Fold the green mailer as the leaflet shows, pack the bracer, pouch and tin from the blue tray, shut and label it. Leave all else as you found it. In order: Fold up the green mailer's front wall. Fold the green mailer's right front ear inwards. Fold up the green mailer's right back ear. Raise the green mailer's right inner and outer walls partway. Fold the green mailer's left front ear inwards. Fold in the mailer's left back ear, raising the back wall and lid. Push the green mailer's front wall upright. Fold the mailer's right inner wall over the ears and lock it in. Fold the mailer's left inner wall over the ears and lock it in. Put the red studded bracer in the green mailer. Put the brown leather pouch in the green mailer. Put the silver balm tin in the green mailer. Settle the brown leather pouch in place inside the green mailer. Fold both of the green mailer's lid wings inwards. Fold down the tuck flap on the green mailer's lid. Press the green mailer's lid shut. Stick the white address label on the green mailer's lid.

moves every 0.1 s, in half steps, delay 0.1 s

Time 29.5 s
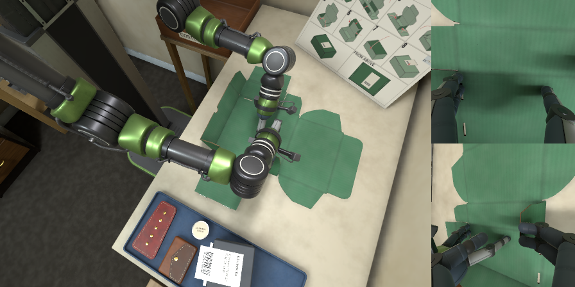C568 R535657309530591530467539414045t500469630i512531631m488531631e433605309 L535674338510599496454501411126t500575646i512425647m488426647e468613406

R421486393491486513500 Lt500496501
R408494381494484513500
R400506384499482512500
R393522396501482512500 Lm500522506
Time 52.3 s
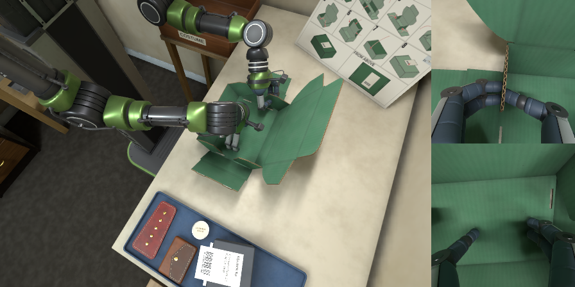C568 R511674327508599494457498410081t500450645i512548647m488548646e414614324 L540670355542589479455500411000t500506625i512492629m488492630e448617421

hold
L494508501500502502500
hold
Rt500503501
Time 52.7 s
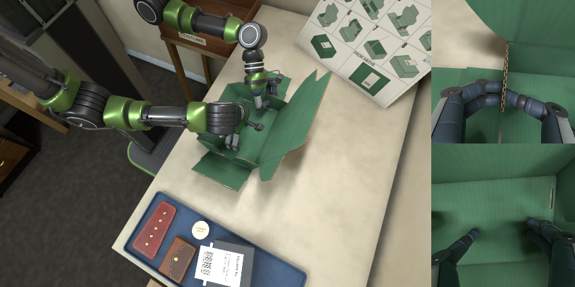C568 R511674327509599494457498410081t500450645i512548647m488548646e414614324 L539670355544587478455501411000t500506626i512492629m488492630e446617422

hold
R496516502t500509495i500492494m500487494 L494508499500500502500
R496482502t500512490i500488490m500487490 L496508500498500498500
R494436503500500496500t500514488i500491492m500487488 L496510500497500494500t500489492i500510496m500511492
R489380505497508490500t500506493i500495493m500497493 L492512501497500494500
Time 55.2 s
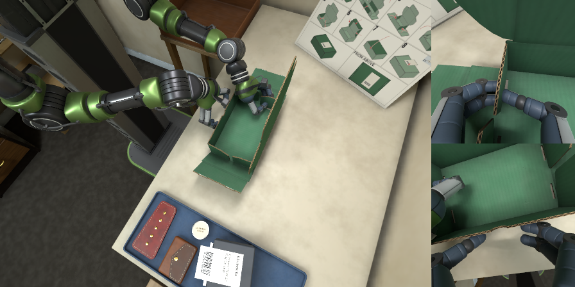C568 R496665342528595488444506417053t500465633i512535634m488534634e384617326 L538674355570569482465511407000t500505624i512491630m488491629e435617429

R489494505 L496514504485500472500
R470484515
R452464497502498498500 Li500511492m500510496
R435446453507494495500
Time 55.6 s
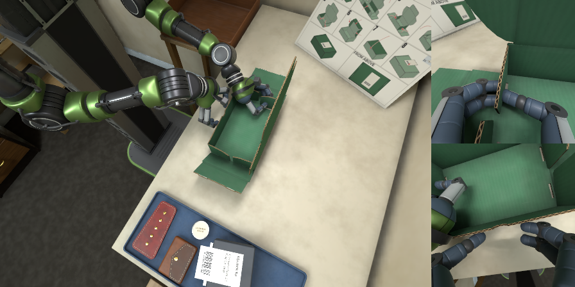C568 R494664343529595488444506417053t500464633i512535634m488534634e383617326 L539674355579556477467509406000t500505624i512492631m488491628e432617431

R426432405511488493500 L494514501495502491500
R423430375513482493500
R425440361515478494500
R428458353513476489500
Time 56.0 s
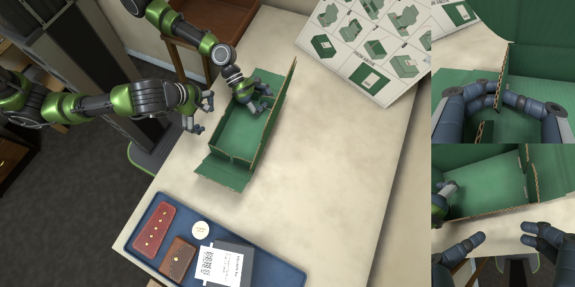C568 R482654331532594494449512415053t500464633i512535634m488534634e371616329 L539674356579557478467510406000t500505624i512492631m488491628e432617431

R430476349514474483500
R437492344513474477500
R455508344511474469500
R485526343510474461500
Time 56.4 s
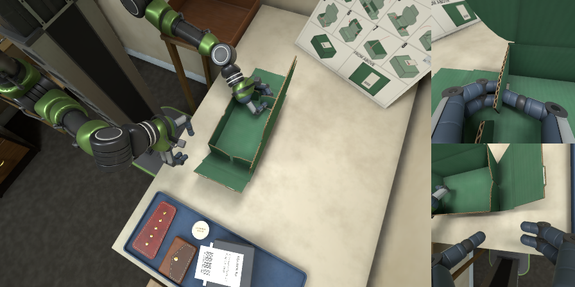C568 R470648306541591508464524410053t500464633i512535634m488534634e375616338 L539674356579557478467510406000t500505624i512492631m488491628e432617431

R522538356509474453500
R560548378510474445500
R583550402522482460500
R589544425544492501500
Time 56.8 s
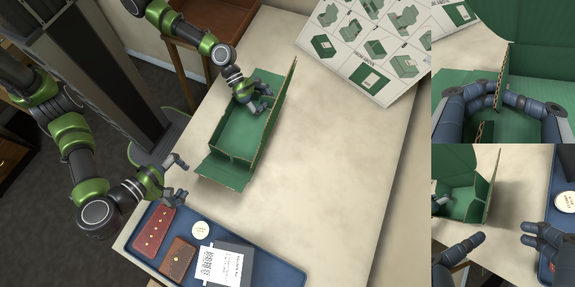C568 R470653284558579520483536408053t500464633i512535634m488534634e390618326 L539674356579557478467510406000t500505624i512492631m488491628e432617431

R583536441558498537500
R558522464550498542500
R530510485
R508502499
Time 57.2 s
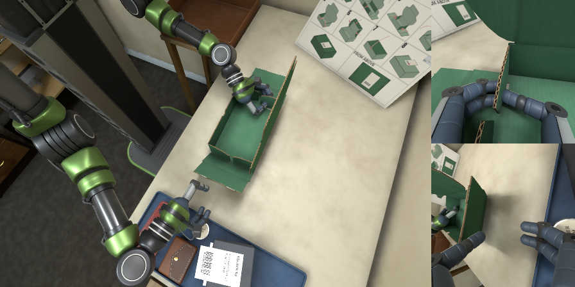C568 R486660270555570545487561422053t500464633i512535634m488534634e406612301 L539674356579557478467510406000t500505624i512492630m488491628e432617431

hold
hold
hold
hold
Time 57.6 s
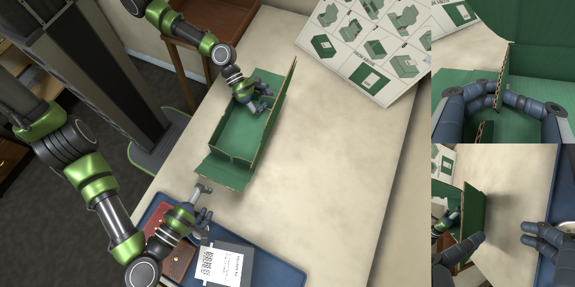C568 R487661270552571548484563424053t500464633i512535634m488534634e408611299 L539674356579557478467510406000t500505624i512492630m488491628e432617431

hold
R502498504
hold
hold
hold
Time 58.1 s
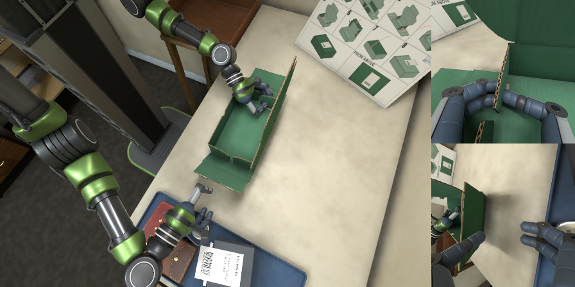C568 R487661270552571548484563424053t500464633i512535634m488534634e408611299 L539674356579557478467510406000t500505624i512492630m488491628e432617431

R520500520506496499500
R538502538511490495500 Lt500489494i500513491m500512494
R545504551511490495500 Lt500489493m500513494
R538506555508494497500
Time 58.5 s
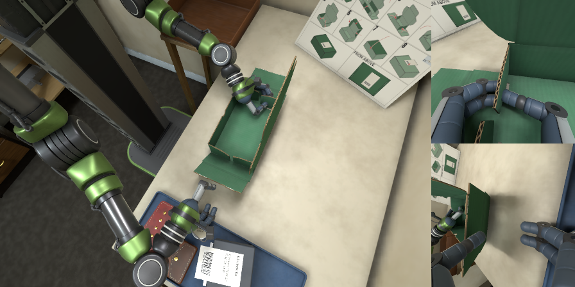C568 R489661273551569551486566426053t500464633i512535634m488534634e410611298 L539674356579557478467510406000t500505624i512492630m488491628e432617431

R528506555506496497500
R526506557506498497500
R526510559509498495500
R527514563511496495500
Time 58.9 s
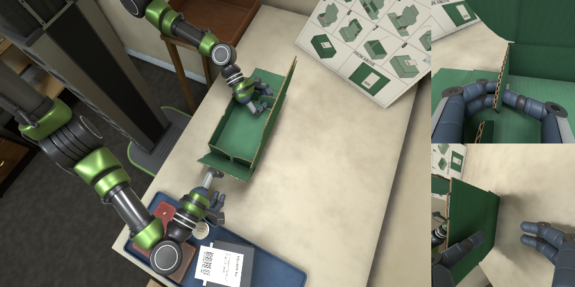C568 R496662283551565557491570429053t500464633i512535634m488534634e412611300 L539674356579557478467510406000t500505624i512492630m488491628e432617431

R529514564517494492500t500501500
R529508564519494490500
R529488562511496495500
R529470564498500502500
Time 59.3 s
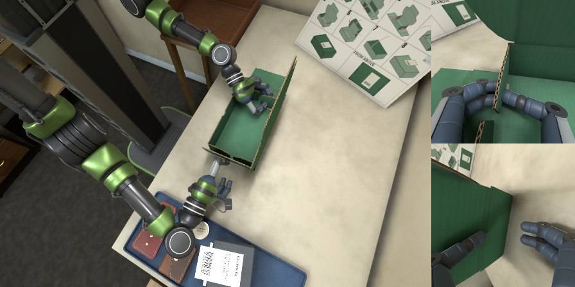C568 R501664294552557564496577436052t500465633i512535634m488534634e415611302 L539674356579557478467510406000t500505624i512492630m488491628e432617431

R529462562487504507500t500499500
R526468557481506508500
R523482551477508510500t500494502
R521498549472510513500t500489504
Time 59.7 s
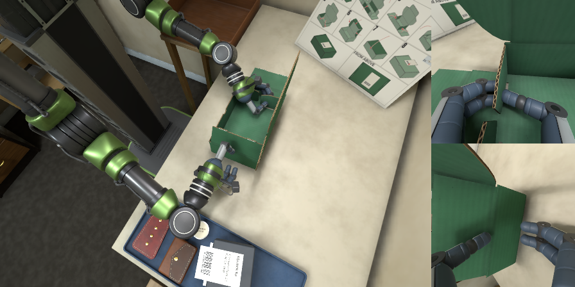C568 R505658302551562559492572431042t500475628i512535634m488534634e412613309 L539674356579557477466509406000t500505624i512491631m488492628e432617431

R519512542466512516500t500484506 L494512497495498489500
R518520536460516520500t500480508 L494512495495498487500
R517526530453516521500t500476509 L494510495495498487500
R515530526453518523500t500474507i500498498m500499498 L495508493
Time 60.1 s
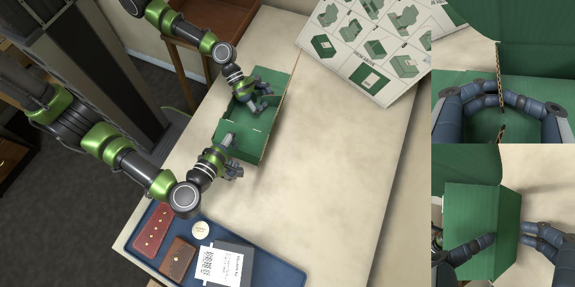C568 R507659306548577542481556419038t500479627i512535634m488534634e407615315 L539674356579556476466508406000t500506625i512487632m488491629e431617431

R516532520451518523500t500470507 L495506493495500487500
R511538509451518523500t500487500i500496497m500496496
R508536499451518521500t500498499m500497498 L495504493
R505538494453516521500t500502501i500497499m500497499 L495504491495502487500
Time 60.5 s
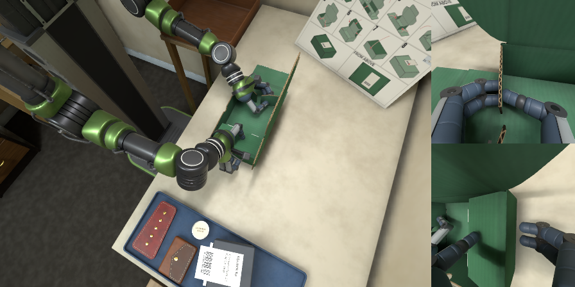C568 R510665309539591515467529410059t500455634i512532631m488531631e404616320 L539674357580556477468509406000t500505625i512490632m488491629e431617431

R503536492455516521500t500509500i500499500m500499500
R501534490458516519500t500512500i500499500m500499500
R501528490462514518500t500512497i500498499m500498499 L495506493
R499524492466512516500t500508497
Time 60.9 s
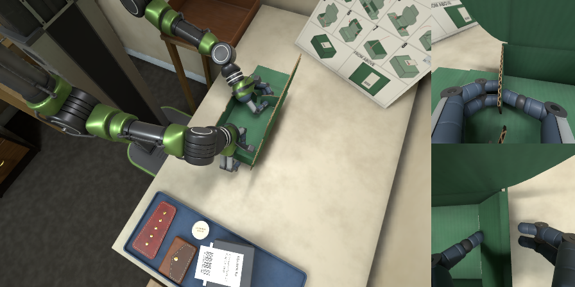C568 R510671307528595487457501410049t500464633i512530631m488530631e404616322 L539673356580555477467509406000t500505625i512490631m488491629e431617431

R499520492470510513500
R497518492477508512500t500503498i500498500m500498500
R497512494485506506500t500502498
Rt500504498i500496500m500496500
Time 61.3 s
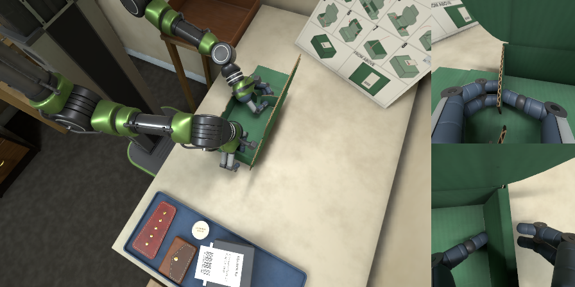C568 R509674305519594470452482414041t500469630i512528630m488528630e406616323 L539674356580555477467509406000t500505625i512490631m488491629e431617431

hold
hold
Rt500503499
hold
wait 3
